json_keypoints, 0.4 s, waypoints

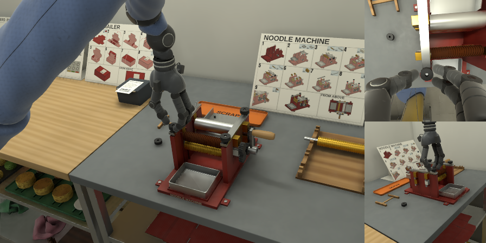R 435 -645 189, 1 1 -100, -64 -77 -1, 27, tips 0 -25 175, 15 24 177, -15 25 178. Base. Camera -506 -666 760, 85 -1 -52, -7 -99 -11
{"arm": {"points": [434.1, -645.9, 308.7, 450.3, -626.9, 189.0, 419.7, -663.2, 188.5], "thumb": [0.0, -25.1, 175.5], "index": [15.2, 24.2, 177.0], "middle": [-15.2, 25.4, 177.8]}, "base": [0.0, 0.0, 0.000]}

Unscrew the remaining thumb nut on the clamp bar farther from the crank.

{"arm": {"points": [433.8, -647.9, 307.4, 460.5, -645.1, 187.6, 408.7, -648.5, 187.3], "thumb": [0.0, -27.3, 176.4], "index": [15.2, 26.2, 178.0], "middle": [-15.2, 26.7, 177.8]}, "base": [0.3, 0.6, 0.001]}
